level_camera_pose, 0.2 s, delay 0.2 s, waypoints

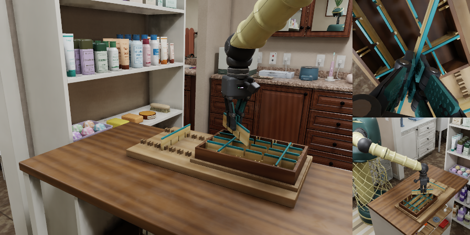R 183 260 820, 0 100 1, -98 0 -21, 3. Base. Camera 396, 0 28 96, 100 -1 0
R546565455500600501402500479003 B500500500

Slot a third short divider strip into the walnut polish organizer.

R554565450500600501402500517000
